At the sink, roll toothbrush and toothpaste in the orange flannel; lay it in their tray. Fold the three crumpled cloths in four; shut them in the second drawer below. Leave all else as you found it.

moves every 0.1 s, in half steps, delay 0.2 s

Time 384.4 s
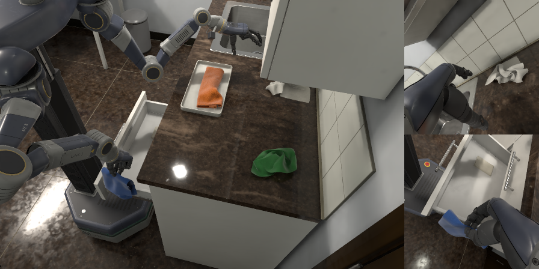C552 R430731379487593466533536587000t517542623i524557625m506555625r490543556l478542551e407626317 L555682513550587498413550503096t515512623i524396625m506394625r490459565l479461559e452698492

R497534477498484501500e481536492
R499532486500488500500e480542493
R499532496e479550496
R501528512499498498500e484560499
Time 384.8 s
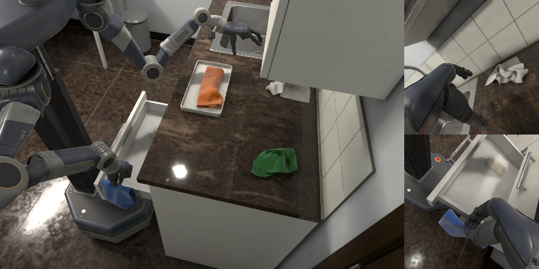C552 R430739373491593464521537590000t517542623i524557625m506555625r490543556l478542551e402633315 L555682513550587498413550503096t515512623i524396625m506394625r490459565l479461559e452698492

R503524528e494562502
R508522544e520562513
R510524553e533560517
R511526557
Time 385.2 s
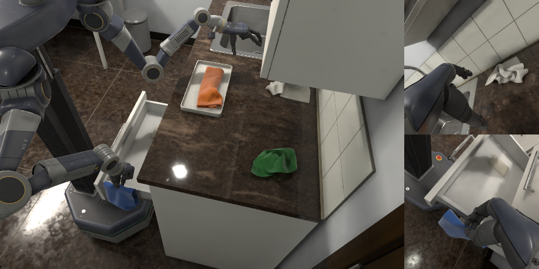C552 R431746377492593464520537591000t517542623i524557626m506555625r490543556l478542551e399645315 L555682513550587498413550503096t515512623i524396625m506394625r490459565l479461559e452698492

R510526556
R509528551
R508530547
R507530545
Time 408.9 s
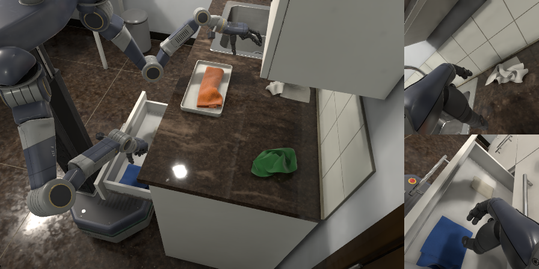C552 R438755415494599484530517594034t515522624i524572625m506571626r490540566l478539559e408677329 L555682513550587498413550503096t515512623i524396625m506394625r490459565l479461559e452698492

R496434491497510500500
R497434490500510500500
R498430491500510500500
R500428490498512501500
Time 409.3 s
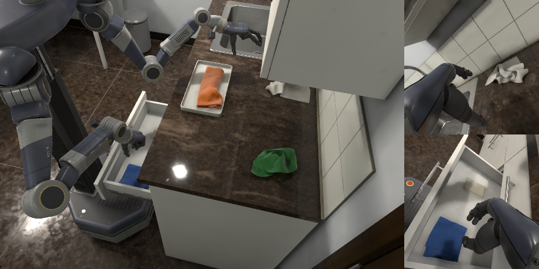C552 R437739413492598481538521590034t515522624i524572625m506571626r490540566l478539559e407673326 L555682513550587498413550503096t515512623i524396625m506394625r490459565l479461559e452698492

R500426487498512501500
R500426487500512500500
R502428486500512500500
R503430485500512500500
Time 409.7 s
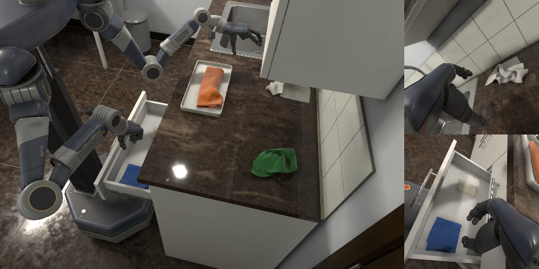C552 R438723411490598482546521586034t515522624i524572625m506571626r490540566l478539559e406668324 L555682513550587498413550503096t515512623i524396625m506394625r490459565l479461559e452698492

R503434485500512500500
R505440484500512500500
R505446484500510500500
R507452482500508500500
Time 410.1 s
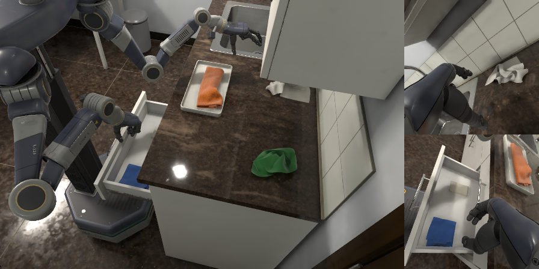C552 R438708407489598483554520582034t515522624i524572625m506571626r490540566l478539559e406663321 L555682513550587498413550503096t515512623i524396625m506394625r490459565l479461559e452698492

R511458479500508500500
R521464474503508498500
R534466469505508494500
R545466463508510491500
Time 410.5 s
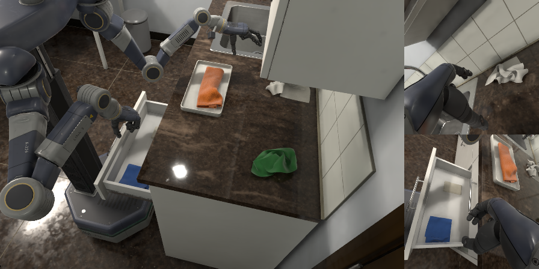C552 R441697403488598484560520578034t515522624i524572625m506571626r490540566l478539559e405658319 L555682513550587498413550503096t515512623i524396625m506394625r490459565l479461559e452698492

R554466459510508490500e464500492
R562468455512508489500e469504496
R566470455513508487500e474514499
R569472455515508486500e482518503
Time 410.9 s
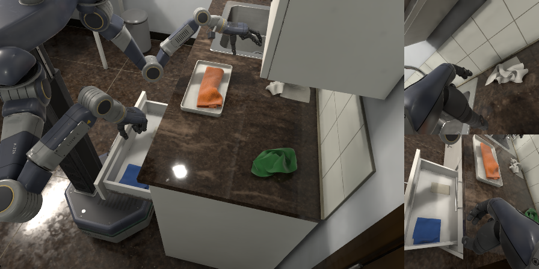C552 R451689396493599491566511575034t515522624i524572625m506571626r490540566l478539559e398657317 L555682513550587498413550503096t515512623i524396625m506394625r490459565l479461559e452698492

R569476455515506486500e491518504
R566480457515506486500e498518507
R559482462513506487500
R553484467512506489500
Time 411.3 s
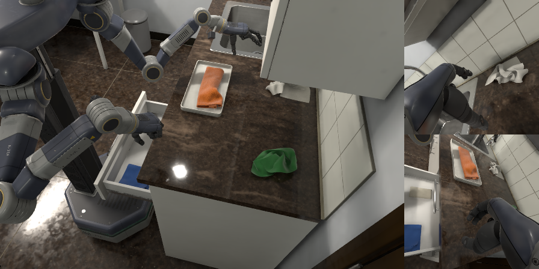C552 R466683386502600502570497571034t515522624i524572625m506571626r490540566l478539559e394660318 L555682513550587498413550503096t515512623i524396625m506394625r490459565l479461559e452698492

R542488476508504491500
R529494483505502494500
R516496491504502495500
hold
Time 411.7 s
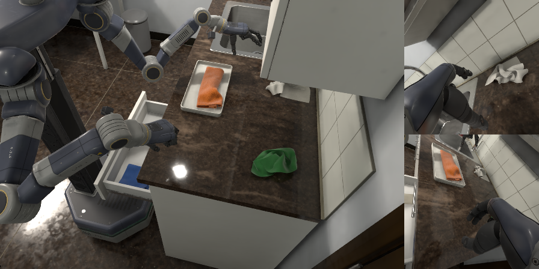C552 R478680379510599510572486568034t515522624i524572625m506571626r490540566l478539559e395664319 L555682513550587498413550503096t515512623i524396625m506394625r490459565l479461559e452698492

hold
R497500502
hold
hold
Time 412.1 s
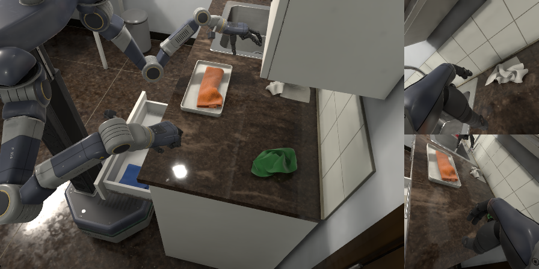C552 R481679377513598513572482567034t515522624i524572625m506571626r490540566l478539559e395665320 L555682513550587498413550503096t515512623i524396625m506394625r490459565l479461559e452698492

hold
R497500502
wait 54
L502502499
L504506499499502498500
L509508498500504497500
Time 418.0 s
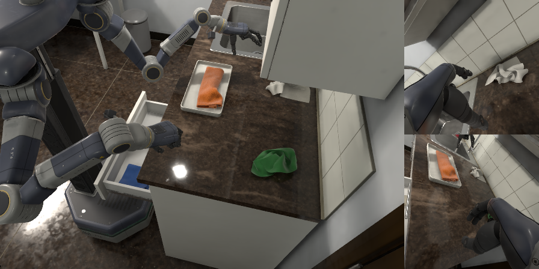C552 R481680378513598512572482567034t515522624i524572625m506571626r490540566l478539559e395665320 L555682513550587498413550503096t515512623i524396625m506394625r490459565l479461559e452698492

L512510499500504497500
L513514497499504498500
L515514496499506496500
L516516495499506496500
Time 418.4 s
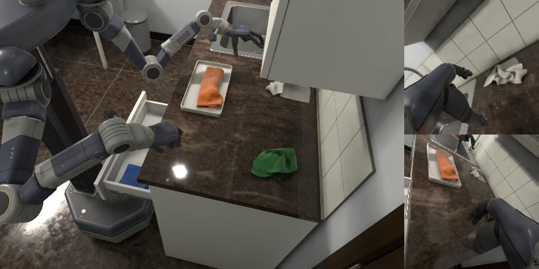C552 R481680378513598512572482567034t515522624i524572625m506571626r490540566l478539559e395665320 L558684512551586497414551505096t515512623i524396625m506394625r490459565l479461559e452698492

L519516495499506496500
L519516495499508496500
L518518494500508497500
L518518497500506497500
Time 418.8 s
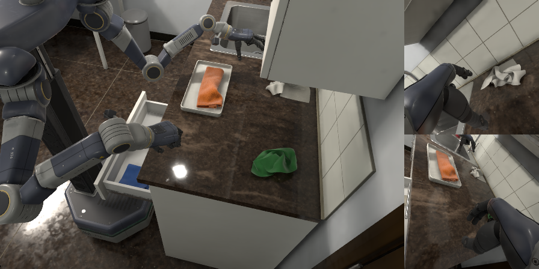C552 R481680378513598512572482567034t515522624i524572625m506571626r490540566l478539559e395665320 L563688511553584494416554509096t515512623i524396625m506394625r490459565l479461559e452698493

L518516497499506496500
L516516495499506496500
L515516496500504497500
L513512497499504498500
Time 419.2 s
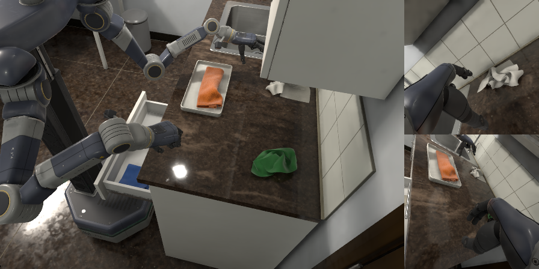C552 R481680378513598512572482567034t515522624i524572625m506571626r490540566l478539559e395665320 L567692509555583491418556513096t515512623i524396625m506394625r490459565l479461559e453697494

L510510497499504498500t500491502i500504501m500504500
L508506497500504497500t500483502i500512501m500512500
L504504499500504497500m500512500
L502502499t500489500m500512500
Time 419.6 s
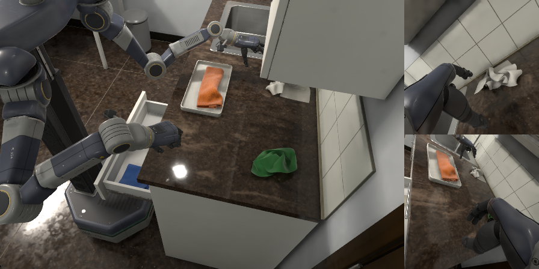C552 R481680378513598512572482567034t515522624i524572625m506571626r490540566l478539559e395665320 L570695508556582489419557516095t515508624i524400626m506396625r490459565l479461559e455696495

Lt500491499i500507499m500512500
Lt500489499i500509499m500512500
Lt500488500i500510500m500512500
Lt500489500i500511500m500512500
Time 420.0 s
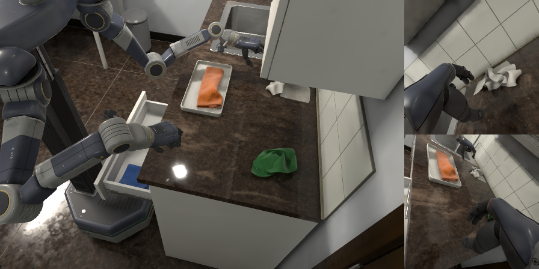C552 R481680378513598512572482567034t515522624i524572625m506571626r490540566l478539559e395665320 L571696508556582488420557517064t515491624i524412626m506413625r490459565l479461559e455696495

Lt500491500i500512500m500512500
Lt500498500i500511500m500505500
Lt500498500i500506500m500505500
L498498501t500498500i500503500m500502500
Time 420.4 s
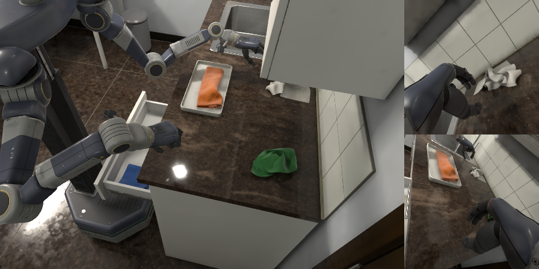C552 R481680378513598512572482567034t515522624i524572625m506571626r490540566l478539559e395665320 L571696508556582488420557517039t515479624i524424626m506426625r490459565l479461559e455696495

Lt500496499i500502499m500503499
Lt500498500i500501500m500501500
L505504496499502498500t500496499i500503499m500503499
L514512492498504494500t500500501i500500501m500500501
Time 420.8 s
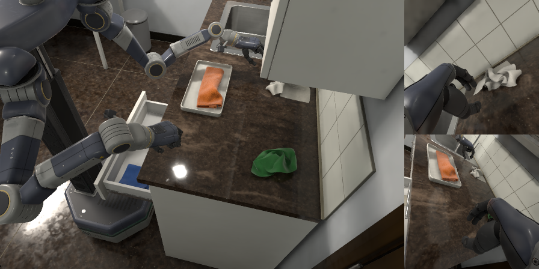C552 R481680378513598512572482567034t515522624i524572625m506571626r490540566l478539559e395665320 L571696508556582488420557517031t515476624i524431625m506431625r490459565l479461559e455696495

L523520490498506491500
L526524488497506490500i500499500m500499500
L529524485497506490500
L529524485497506490500t500499500
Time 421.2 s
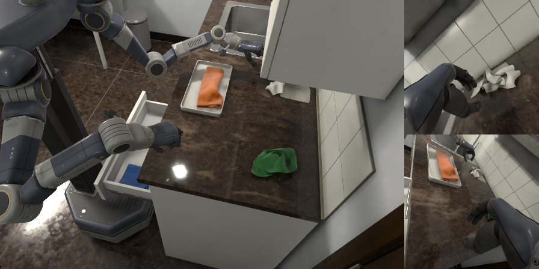C552 R481680378513598512572482567034t515522624i524572625m506571626r490540566l478539559e395665320 L575699506559579485423561519029t515475625i524431626m506431626r490459565l479461559e456696495

L526522488498506491500
L523518490
L518512491499502498500
L516510491
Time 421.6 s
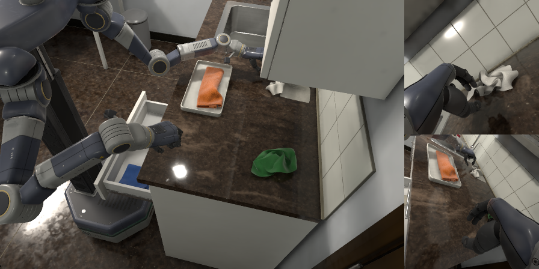C552 R481680378513598512572482567034t515522624i524572625m506571626r490540566l478539559e395665320 L582704503564575481428566521028t515475625i524431625m506431625r490459565l479461559e459693496

L514508495
L512506496
L511504494
L509504496
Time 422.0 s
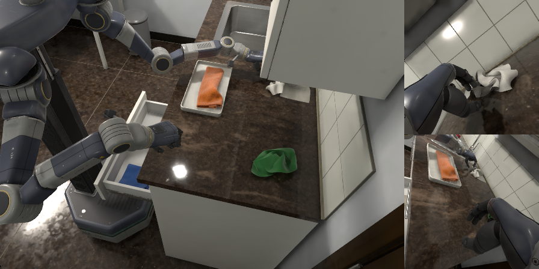C552 R481680378513598512572482567034t515522624i524572625m506571626r490540566l478539559e395665320 L586707501564574480429567521028t515475625i524431625m506431625r490459565l479461559e462690496

L506502498
L502502499
L500500500
hold
